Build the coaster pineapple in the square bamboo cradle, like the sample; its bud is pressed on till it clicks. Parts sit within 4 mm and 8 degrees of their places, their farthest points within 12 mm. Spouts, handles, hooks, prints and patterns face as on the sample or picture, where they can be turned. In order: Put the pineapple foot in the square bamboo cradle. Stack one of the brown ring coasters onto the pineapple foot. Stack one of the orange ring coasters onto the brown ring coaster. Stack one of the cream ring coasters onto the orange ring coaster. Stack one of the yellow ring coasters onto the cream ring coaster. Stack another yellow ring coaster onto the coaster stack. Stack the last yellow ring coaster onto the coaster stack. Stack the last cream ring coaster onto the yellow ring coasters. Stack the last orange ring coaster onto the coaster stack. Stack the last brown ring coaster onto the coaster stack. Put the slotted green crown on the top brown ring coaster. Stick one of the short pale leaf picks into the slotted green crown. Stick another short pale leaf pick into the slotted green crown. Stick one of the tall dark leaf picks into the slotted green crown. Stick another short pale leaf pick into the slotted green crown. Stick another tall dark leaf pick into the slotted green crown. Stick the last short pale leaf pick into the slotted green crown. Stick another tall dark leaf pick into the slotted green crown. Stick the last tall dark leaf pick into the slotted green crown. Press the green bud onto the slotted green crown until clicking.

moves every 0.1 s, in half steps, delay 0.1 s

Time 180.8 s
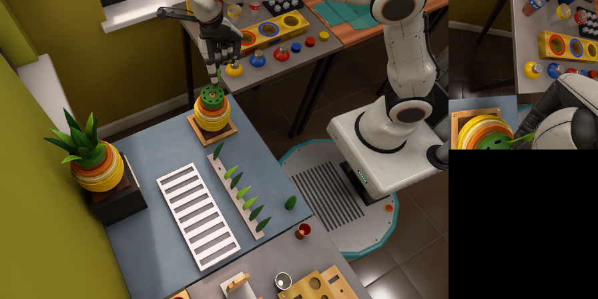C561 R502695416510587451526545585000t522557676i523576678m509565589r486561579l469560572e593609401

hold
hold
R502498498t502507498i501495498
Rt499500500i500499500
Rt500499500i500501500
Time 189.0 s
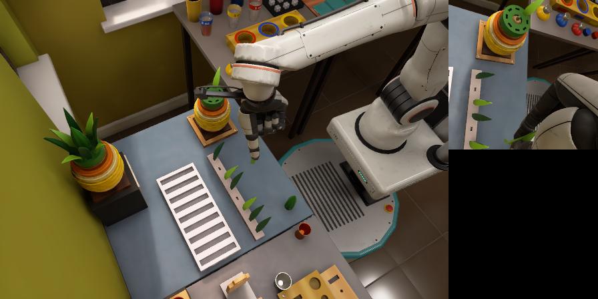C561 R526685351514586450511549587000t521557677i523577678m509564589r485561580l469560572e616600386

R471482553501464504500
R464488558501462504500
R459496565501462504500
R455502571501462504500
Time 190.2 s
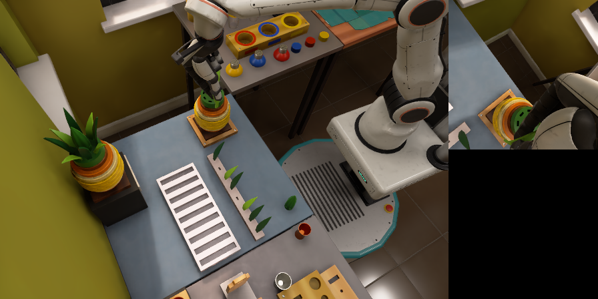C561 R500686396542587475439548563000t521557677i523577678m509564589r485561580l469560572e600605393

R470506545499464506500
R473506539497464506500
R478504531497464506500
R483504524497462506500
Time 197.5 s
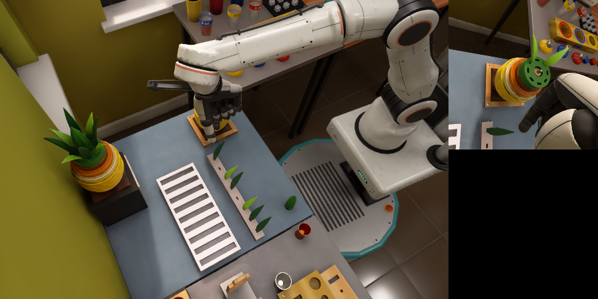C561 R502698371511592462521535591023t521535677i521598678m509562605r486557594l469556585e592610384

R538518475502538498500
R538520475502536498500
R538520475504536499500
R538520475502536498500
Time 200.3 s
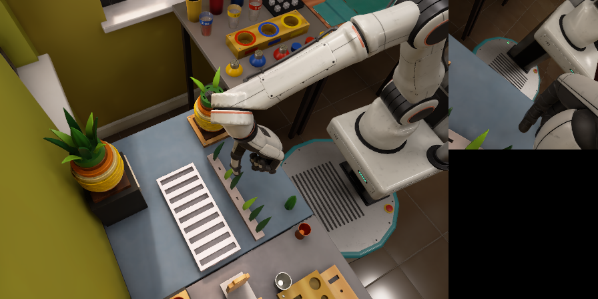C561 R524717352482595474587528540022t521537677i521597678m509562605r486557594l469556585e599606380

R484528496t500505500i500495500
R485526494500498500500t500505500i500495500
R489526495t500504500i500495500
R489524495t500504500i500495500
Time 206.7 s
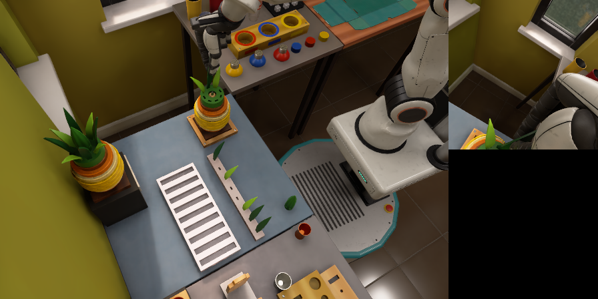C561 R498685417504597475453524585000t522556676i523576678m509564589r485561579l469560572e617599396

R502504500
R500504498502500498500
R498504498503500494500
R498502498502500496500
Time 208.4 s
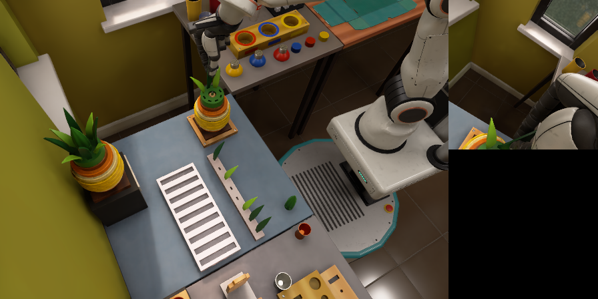C561 R497686417507597477454523586000t522556676i523576678m509564589r485561579l469560572e613600395

R481508488513500479500
R483508490510500481500
R493510495505500489500
R498510498
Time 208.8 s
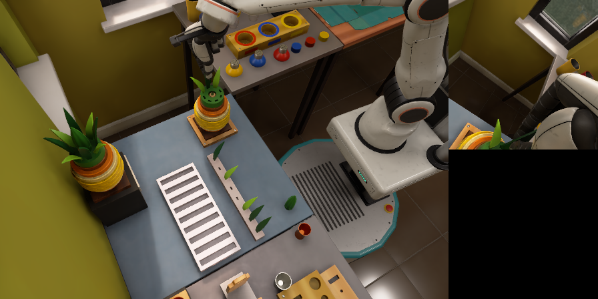C561 R495688415519597485457522588000t522556676i523576678m509564589r485561579l469560572e603604394

R502506500
R504502501500500500500
hold
hold
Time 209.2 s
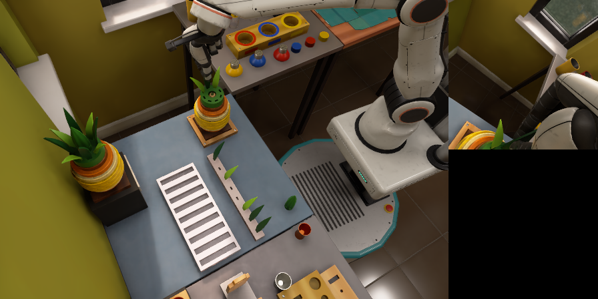C561 R494689415521597485458523588000t522556676i523576678m509564589r485561579l469560572e602604394

R502500498t501509497i501492497
Rt500503499i500497499
R502500500t500499500i500501500
Rt500499500i500501500
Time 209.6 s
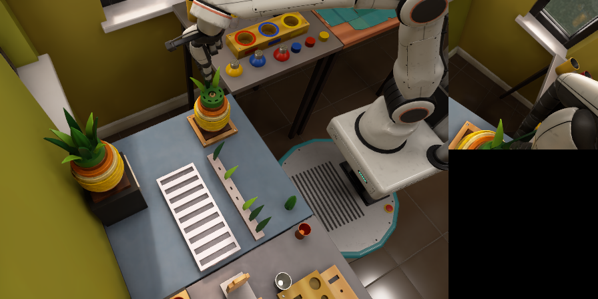C561 R494689415521597485458523588000t522556676i523576678m509564589r485561579l469560572e602604394

Rt501499500i500502500
R502496500t501498500i500502500
R499488504t500494500i499507500m500499502r500499502l500499502
R499478508t499489500i498512500m500500503
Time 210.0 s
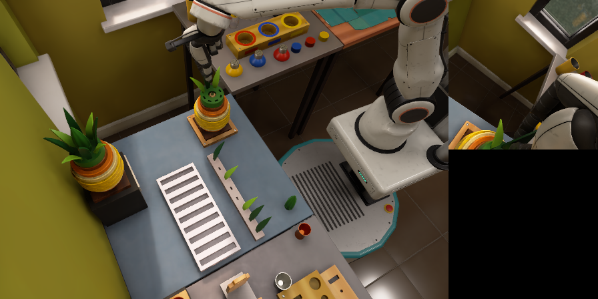C561 R494689415521597485458523588000t522553676i523578678m509564589r485561579l469560572e602604394

R496472512t499485500i498516500m500498509r500497508l501497507
R494466513t500488500i499513500m500499506r500498506l502496506
R494460515m499499509l501498507
R497454520500502500500m499500508r501498505l501500505
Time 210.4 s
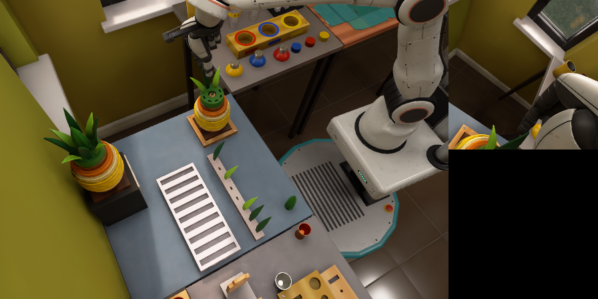C561 R493683417521597485458523588019t521538676i522595678m509562597r486558587l469556578e601605395

R517462522498512498500m500498505l500501504
R542472521497522496500m500500503r500500503l501500503
R559488512495530493500r499501502
R564500500495534493500m500501502r499501502
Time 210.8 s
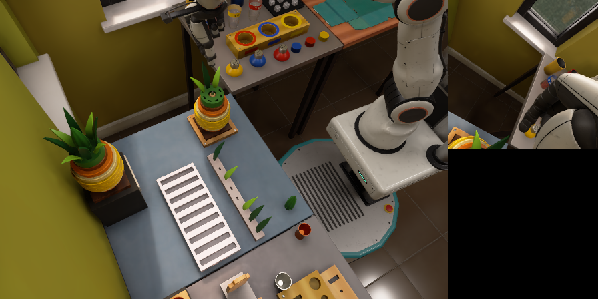C561 R496676421521596482466524591022t522536676i522598678m509561604r486556591l470556584e602604396

R559512483495536493500
R549516466493538493500r500500501
R537522448493538493500
R528526439493536493500
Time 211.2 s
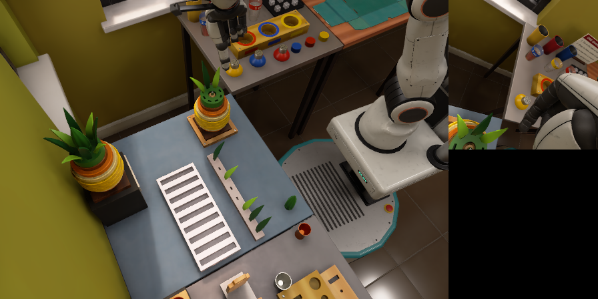C561 R508677418518594472492529595023t521536676i522598678m509562605r486557593l470556585e607602396

R523532432493536493500
R521540430491538495500
R521546430490538497500
R520548436490536497500
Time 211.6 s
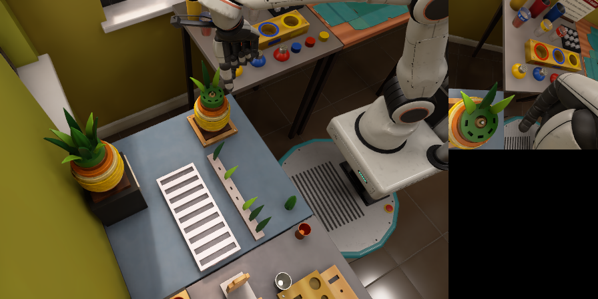C561 R513685401510592462523535591023t522536676i522598678m509562605r486557593l470556585e607602393

R522552438490536497500
R522556440490538499500
R522560442490538501500
R521560444490536501500
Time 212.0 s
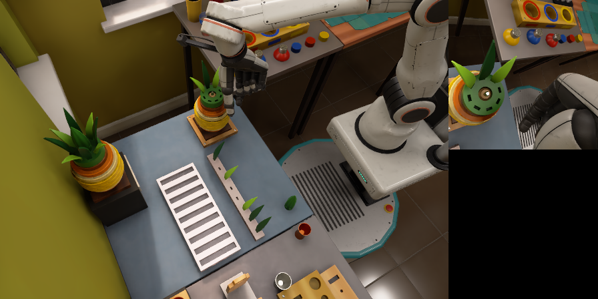C561 R516696389500590456545539580023t522536676i522598678m509562605r486557593l470556585e606602392

R523560446490536501500
R523562445490536503500
R523562445492536503500
R523562446492536503500
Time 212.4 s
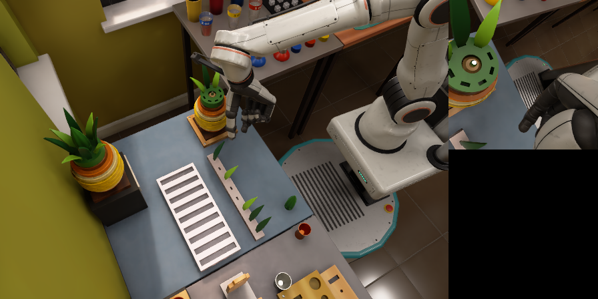C561 R519709376486587452564545562023t522536676i522598678m509562606r486557593l470556585e608602391

R523560448491536505500
R520552454491532505500
R516538466494522503500
R510522481496512501500
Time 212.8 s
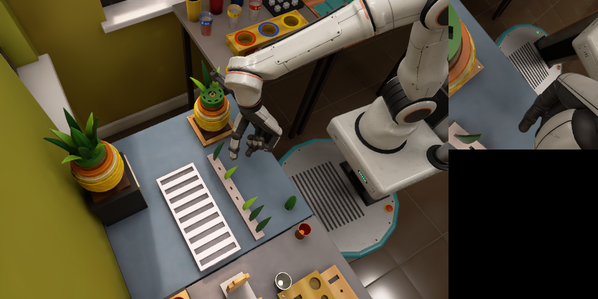C561 R523722365471583453576550541023t522536676i522598678m509562606r486557593l470556585e609602389

R505510493498506502500
hold
R502498500
hold
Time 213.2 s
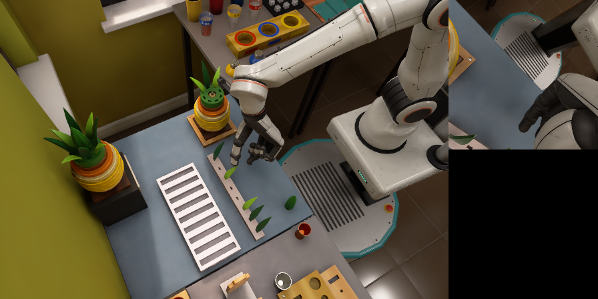C561 R524725362467582454578551536023t522536676i522598678m509562606r486557593l470556585e609602389

hold
R494504497
R489510495t500502500i500498500
R481516492t500504500i500496500
R477520489502500500500t500504500
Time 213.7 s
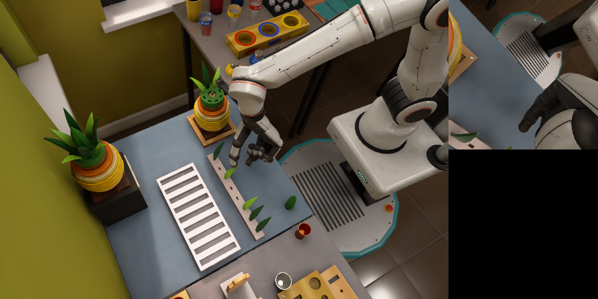C561 R523726362467582453578551536022t522536676i522598678m509562606r486557593l470556585e608602389

R477520487t500504500i500496500
R481518488t500503500i500496500
R483516492t500503500i500496500
R483516492t500503500i500496500
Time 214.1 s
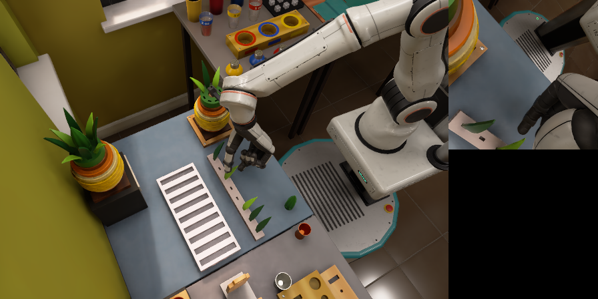C561 R518731359468583454578550537015t522541676i522593678m509562606r486557593l470556585e601605387

R485514492t500503500i500495500
R489510495t499503500i500495500
R494506497t499503500i500495500
Rt499504500i500495500
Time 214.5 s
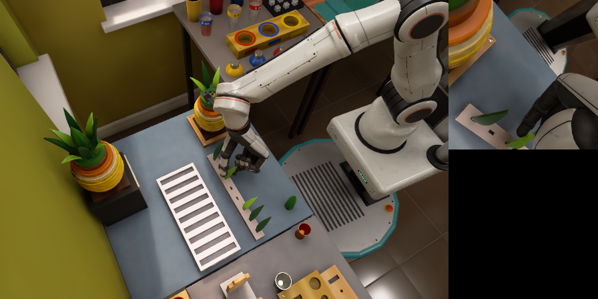C561 R514734357468583454578551536008t522545676i522587678m509562606r486557593l470556585e597607386

Rt500504500i500495500
Rt500504500i500495500
Rt500504500i501495500
Rt500504500i501494500
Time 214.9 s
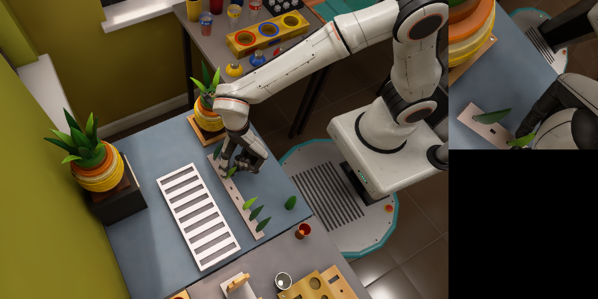C561 R514735357467583454578551536000t521550676i523581678m509562606r486557593l470556585e597607386

Rt500504500i501494500
Rt500504500
Rt500501500
Rt501505498i501494497m500500498r500500499l500500498
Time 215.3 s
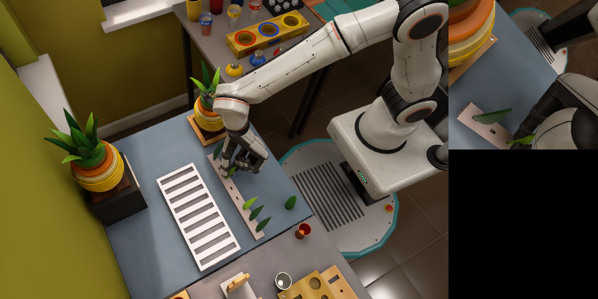C561 R514735357467583454578551536000t521553677i523576679m509562606r486557593l470556585e597607386

Rt501510497i502489496m500499495r500500496l500500496
Rt501513495i502488495r500500496l501500496
Rt501512496m500500495r500500496l501501496
Ri502487495m500500495r500500496l501501496
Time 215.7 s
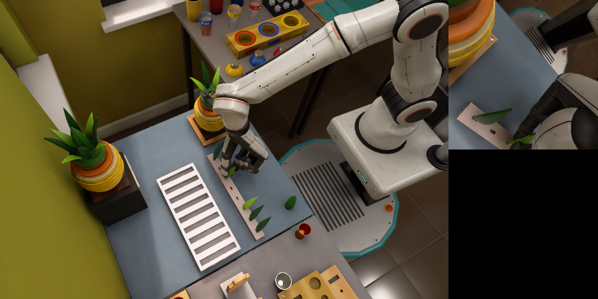C561 R514735357467583454578551536000t521555676i524574678m509561601r486557590l470556581e597607386

R502496500i502487496m500500496r500501496
R502490500m500500496r500501496l500501497
R502482502m500500496r500501496l500501497
R502476502m500500496r500501496l500501497
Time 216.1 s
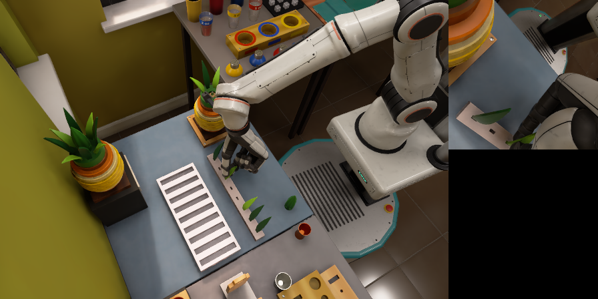C561 R514734357468583454578551536000t521554676i524574678m509561596r486557585l470557577e597607386

R504470502m500501496l500501497
R506460503502506500500r499502498
R505444507504514501500m500502498r499502498l500501498
R507424511504520499500
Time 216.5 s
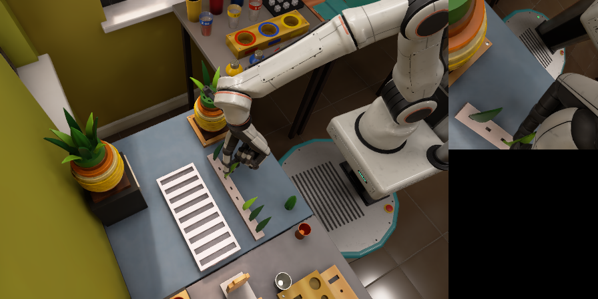C561 R514728358466583455579551535000t521554676i524574678m509562591r486558581l469559573e601605386

R508408515506524499500m500501499r500502499
R507402523508528499500
R504404533508532499500
R498414546508534497500
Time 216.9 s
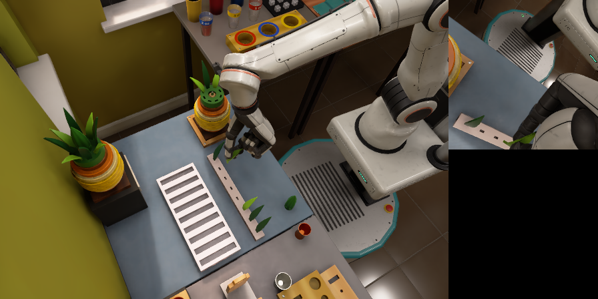C561 R515709362459585466584549523000t521554676i524574678m509564589r486561580l469559572e610601388

R495424558510536497500
R487440569510536497500
R484452581510534497500
R478468592509534495500
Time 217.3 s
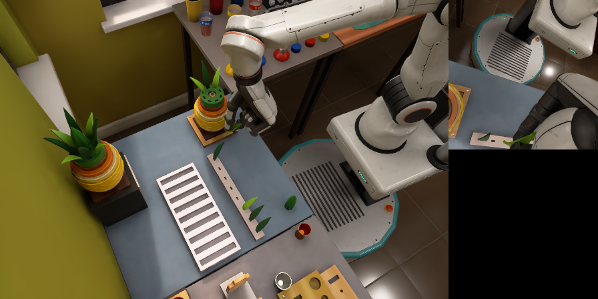C561 R514692374454587484588548504000t521554676i524574678m509564589r486561580l469559572e615600390

R476480596508532497500
R475494587508528497500
R478502578508524497500
R485504557506516499500
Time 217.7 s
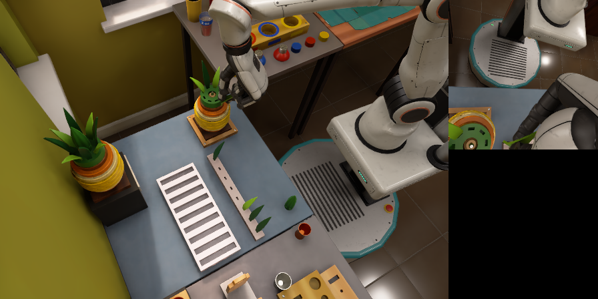C561 R509688395454589499588545486000t521554676i524574678m509564589r486561580l469559572e611601393

R491502537504510499500
R498500518
hold
hold
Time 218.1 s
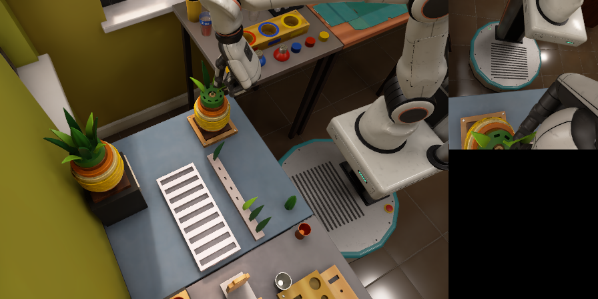C561 R507688404456590506587544479000t521554676i524574678m509564589r486561580l469559572e607602395

hold
hold
R506502497502502500500
R511504495
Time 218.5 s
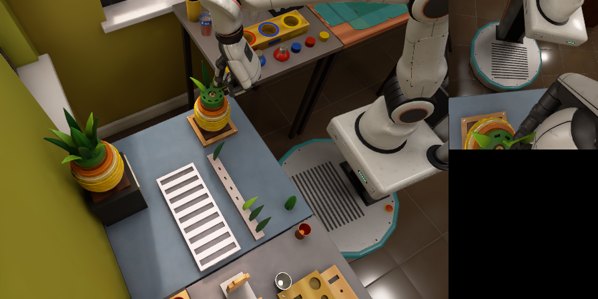C561 R507688404456590506587544479000t521554676i524574678m509564589r486561580l469559572e607602395

R511504493
R509504495
R506506497500502498500
R502506498
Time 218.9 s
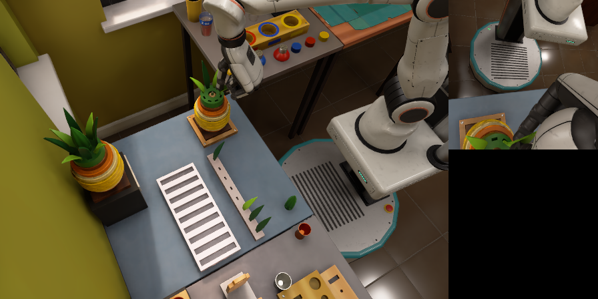C561 R508690402456589507587545479000t521554676i524574678m509564589r486561580l469559572e608602395

R500506498
R502504498
R502504500
R500504500
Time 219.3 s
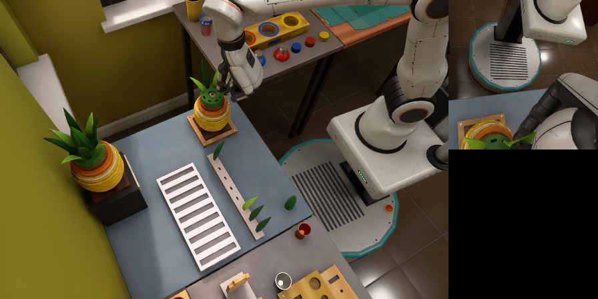C561 R509691402457590508587544478000t521554676i524574678m509564589r486561580l469559572e608602395

R502506502496500501500
R504504502494500503500
hold
hold
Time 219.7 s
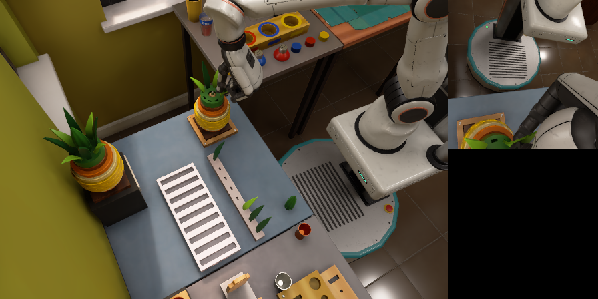C561 R508692402456589506587544477000t521554676i524574678m509564589r486561580l469559572e608602395

hold
R501502506490498503500
R503506510479498505500
R504508513477500505500
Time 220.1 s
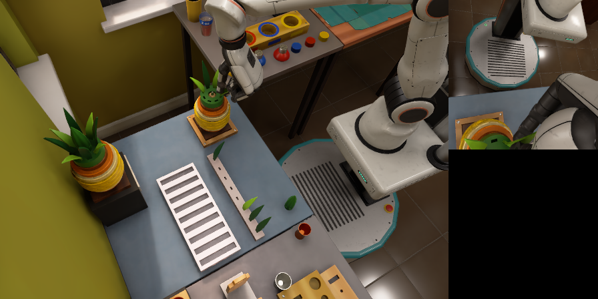C561 R508693402455589502586544476000t521554676i524574678m509564589r486561580l469559572e609602396

R505508511479500505500t503512496
R505510507487500504500
R504508502
R502504498
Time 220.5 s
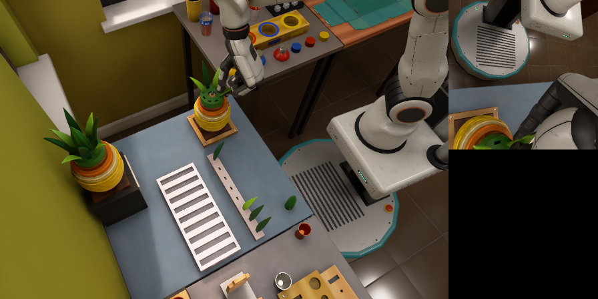C561 R509695404452587490585544470000t522554676i524574678m509564589r486561580l469559572e610601398

R502502500500500500500
hold
hold
hold
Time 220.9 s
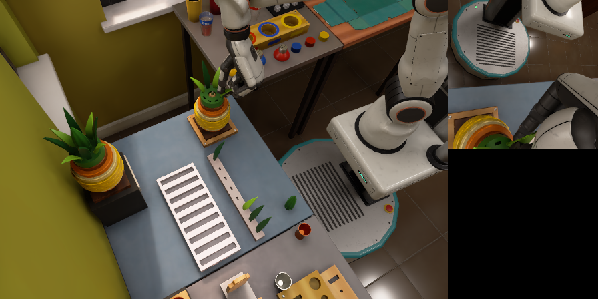C561 R509696404451587489585544470000t522554676i524573678m509564589r486561580l469559572e610601398

R500500500t501506498i501494498
R500498500t500501500i500499500
Rt500499500i500501500
Rt500499500i500501500
Rt500498500i499505501
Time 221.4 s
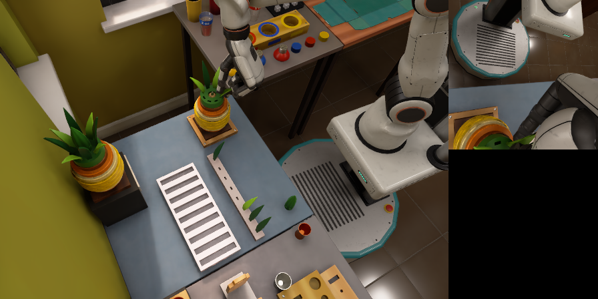C561 R509695404451587490585544470000t521551677i524573678m509564589r486561580l469559572e610601398

R504498501t500499499i498511502
R510490497t500493499i498517499m500499506r500497504l501498504
R517484496t500487500i498517500m500499508r500495505
R521478495t500485500i499518498m500496508r500498508l501497508
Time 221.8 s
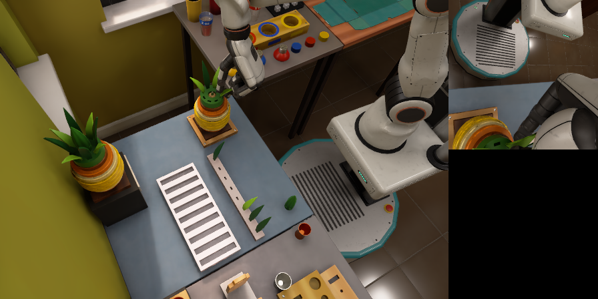C561 R510695404451587490585544470002t521548676i522580680m509563591r486560581l469559573e611601398

R525474493t500491501i499511500m500497506r500499505
R530468488t500498500m500498505r500499504
R535468480500498498500r500500503l500500503
R528478457499490496500m500501503r500500503
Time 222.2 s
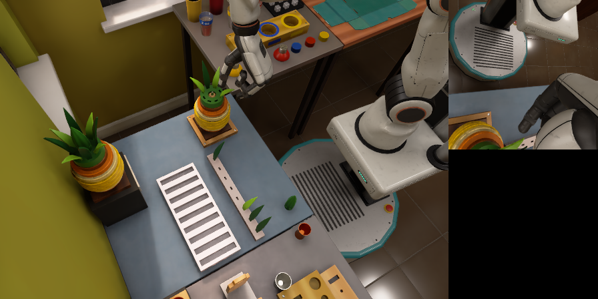C561 R515689402451587490585544470022t521535677i521597678m509559601r486556589l469555581e617599397

R517494432499482496500r500500503l501500503
R509512410499476494500r500500503
R509522402499472494500m499501502r500501502
R513530399499468494500m499501502
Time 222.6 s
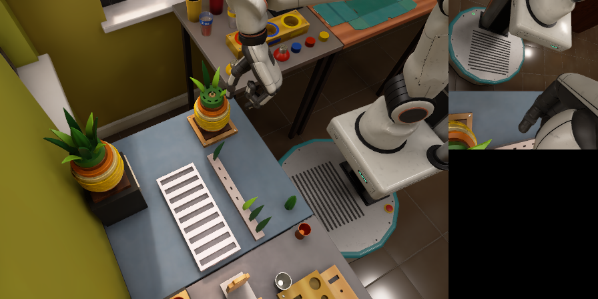C561 R519688388455588484589542480022t521536676i521597678m509560603r486556593l470555584e619599394

R523536402497468492500m500501502
R532542409497470492500m500501501
R539546416499470494500
R543548415499470494500
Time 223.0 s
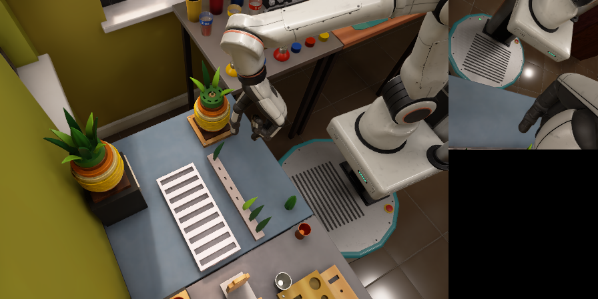C561 R524696366465590474593536501022t521536676i521598678m509561605r486557594l470555585e615600390

R541546415499470494500
R536544410499470494500
R532542409499470494500
R529538415499472494500
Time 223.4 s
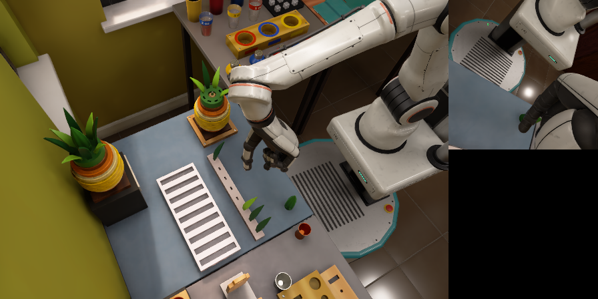C561 R533706347476592468592532522022t521536676i521598678m509561605r486557594l470555585e612601385

R524532424499476494500
R515520445499484496500
R510512467498490498500
R504504486
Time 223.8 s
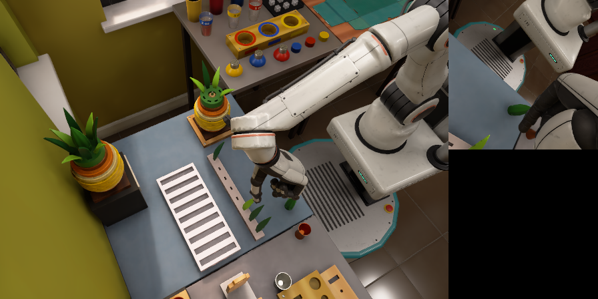C561 R538714330486593466588528539022t521536676i521598678m509561605r486557594l470555585e606604377

hold
hold
R501498504500500500500
hold
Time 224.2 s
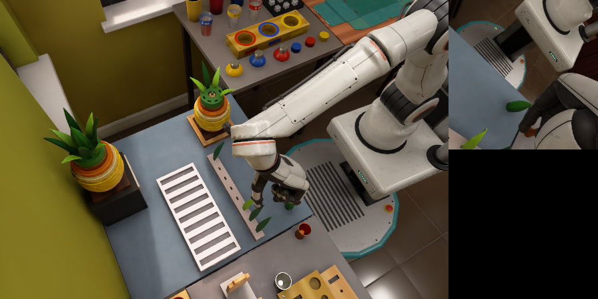C561 R538715328487593465587528540022t521536676i521598678m509561605r486557594l470555585e605605376

hold
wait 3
R499498504
hold
R502498502
